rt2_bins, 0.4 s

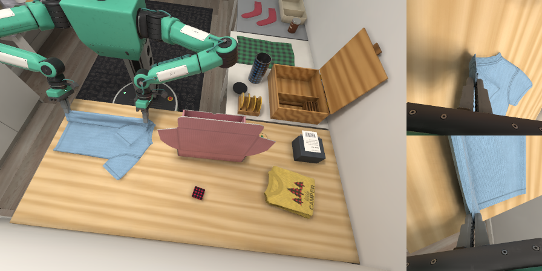R 513 -141 65, 45 0 -89, 89 0 45, 4. L 511 249 66, 45 -1 -89, 89 0 45, 4. Base. Camera 984 528 888, -46 1 -89, -11 99 7

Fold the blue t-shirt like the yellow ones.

0 102 128 108 128 133 128 253 103 128 107 129 132 128 253 128 128 128
